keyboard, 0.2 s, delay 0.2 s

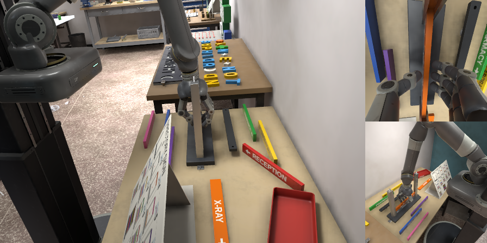R 12 535 979, 10 99 0, 99 -10 -3, 21, tips 0 -23 175, 30 22 177, 0 22 178, -30 22 178. Base. Camera 623, -5 48 88, 100 9 0

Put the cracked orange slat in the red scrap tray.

> x11 thumb 0 2 0 index 0 1 -1 middle 0 -3 0 ring 0 -3 0
